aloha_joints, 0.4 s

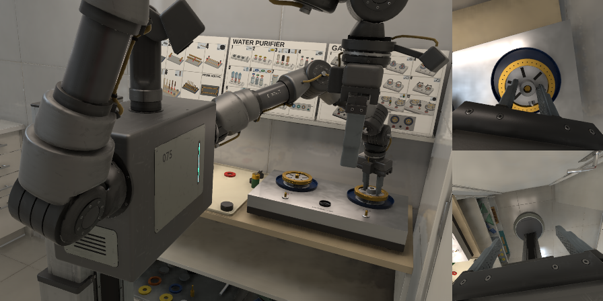R joints 164 -1 -141 92 -32 72 -172, 450 -76 479, 0 0 -100, 0 -100 0, 110. L joints -56 133 3 65 -36 33 -10, 529 702 129, 9 15 -98, 84 -54 0, 39. Torso joints 722. Base. Camera 458 -642 631, -32 90 -30, 93 36 5
[-0.980, 2.313, 0.049, 1.142, -0.620, 0.573, -0.167, 0.35, 2.860, -0.016, -2.456, 1.614, -0.554, 1.252, -3.005, 1.00, 0.722, 0.000, 0.000, 0.000]

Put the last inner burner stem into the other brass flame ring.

[-0.908, 2.315, 0.018, 1.182, -0.644, 0.579, -0.194, 0.35, 2.861, -0.015, -2.456, 1.616, -0.554, 1.252, -3.004, 1.00, 0.722, 0.000, 0.000, 0.000]
